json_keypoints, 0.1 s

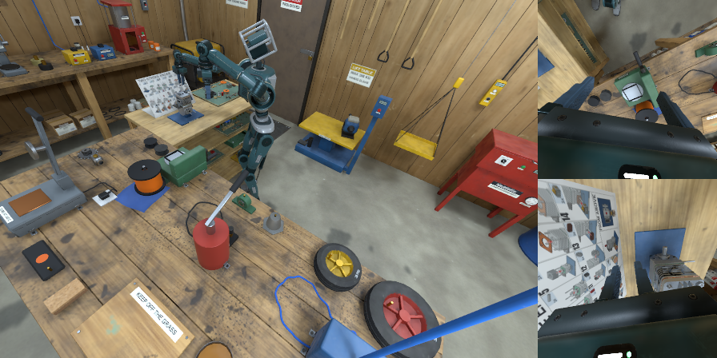R 566 -400 1093, 0 0 -100, -75 66 0, 25. L 390 357 1351, 0 0 -100, 0 100 0, 110. Base. Camera 433 1571 1887, -26 -67 -69, -96 25 12
{"right": {"points": [566.0, -400.0, 1213.3, 583.3, -415.0, 1093.3, 549.4, -385.4, 1093.2]}, "left": {"points": [389.5, 357.5, 1471.0, 389.9, 422.0, 1350.7, 390.2, 292.0, 1351.2]}, "base": [0.0, 0.0, 0.000]}

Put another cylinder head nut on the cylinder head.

{"right": {"points": [543.1, -454.9, 1193.6, 562.1, -467.8, 1073.7, 524.9, -442.4, 1073.5]}, "left": {"points": [389.2, 357.2, 1471.1, 389.6, 421.9, 1350.9, 389.9, 291.9, 1351.3]}}
